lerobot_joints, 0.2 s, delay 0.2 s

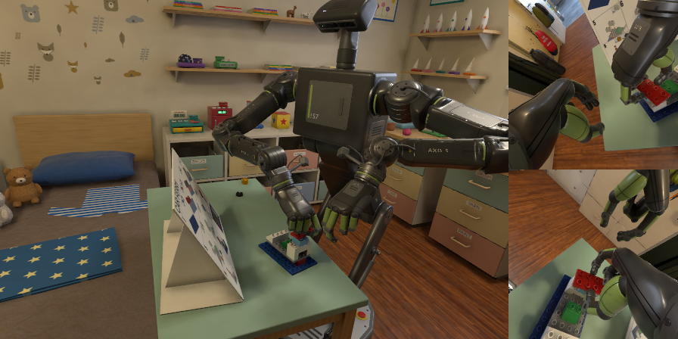R joints 58 10 -82 92 65 -55 -2, 371 141 98, -9 3 -100, 17 99 2, 15, tips 17 25 108, 24 65 109, 6 45 62, -10 43 56, -22 41 51. L joints 48 76 -68 138 38 -64 61, 374 251 157, -1 0 -100, -99 15 1, 30, tips 15 -24 124, 23 -69 125, 7 -70 126, -10 -40 66, -22 -39 59. Torso joints 410. Base. Camera 977 559 553, -66 -67 -35, -72 69 4
{"right_j1.pos": 58.4, "right_j2.pos": 10.3, "right_j3.pos": -81.7, "right_j4.pos": 92.3, "right_j5.pos": 65.3, "right_j6.pos": -55.1, "right_j7.pos": -1.6, "right_grip.pos": 16, "right_thumb_x.pos": 16.8, "right_thumb_y.pos": 24.8, "right_thumb_z.pos": 107.9, "right_index_x.pos": 24.4, "right_index_y.pos": 65.3, "right_index_z.pos": 108.9, "right_middle_x.pos": 6.3, "right_middle_y.pos": 45.2, "right_middle_z.pos": 62.5, "right_ring_x.pos": -9.8, "right_ring_y.pos": 42.8, "right_ring_z.pos": 56.2, "right_little_x.pos": -21.7, "right_little_y.pos": 41.4, "right_little_z.pos": 51.1, "left_j1.pos": 47.7, "left_j2.pos": 76.3, "left_j3.pos": -67.7, "left_j4.pos": 137.7, "left_j5.pos": 37.7, "left_j6.pos": -63.8, "left_j7.pos": 61.0, "left_grip.pos": 32, "left_thumb_x.pos": 14.9, "left_thumb_y.pos": -23.8, "left_thumb_z.pos": 124.5, "left_index_x.pos": 23.3, "left_index_y.pos": -69.0, "left_index_z.pos": 125.1, "left_middle_x.pos": 6.7, "left_middle_y.pos": -69.7, "left_middle_z.pos": 125.5, "left_ring_x.pos": -9.8, "left_ring_y.pos": -40.3, "left_ring_z.pos": 66.0, "left_little_x.pos": -21.6, "left_little_y.pos": -39.4, "left_little_z.pos": 59.3, "t1.pos": 409.6, "forward.pos": 0.0, "left.pos": 0.0, "turn_left.pos": 0.0}

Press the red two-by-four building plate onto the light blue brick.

{"right_j1.pos": 57.6, "right_j2.pos": 10.9, "right_j3.pos": -81.5, "right_j4.pos": 94.1, "right_j5.pos": 60.5, "right_j6.pos": -55.0, "right_j7.pos": 4.3, "right_grip.pos": 1, "right_thumb_x.pos": 20.8, "right_thumb_y.pos": 40.8, "right_thumb_z.pos": 99.9, "right_index_x.pos": 21.3, "right_index_y.pos": 47.4, "right_index_z.pos": 98.8, "right_middle_x.pos": 6.3, "right_middle_y.pos": 45.2, "right_middle_z.pos": 62.4, "right_ring_x.pos": -10.0, "right_ring_y.pos": 42.2, "right_ring_z.pos": 56.1, "right_little_x.pos": -21.3, "right_little_y.pos": 41.4, "right_little_z.pos": 51.0, "left_j1.pos": 47.7, "left_j2.pos": 76.3, "left_j3.pos": -67.7, "left_j4.pos": 137.7, "left_j5.pos": 37.7, "left_j6.pos": -63.7, "left_j7.pos": 61.0, "left_grip.pos": 32, "left_thumb_x.pos": 14.5, "left_thumb_y.pos": -23.7, "left_thumb_z.pos": 124.6, "left_index_x.pos": 23.3, "left_index_y.pos": -69.0, "left_index_z.pos": 125.0, "left_middle_x.pos": 6.6, "left_middle_y.pos": -69.7, "left_middle_z.pos": 125.5, "left_ring_x.pos": -9.8, "left_ring_y.pos": -39.8, "left_ring_z.pos": 65.7, "left_little_x.pos": -21.5, "left_little_y.pos": -38.8, "left_little_z.pos": 58.5, "t1.pos": 409.6, "forward.pos": 0.0, "left.pos": -0.1, "turn_left.pos": 0.0}
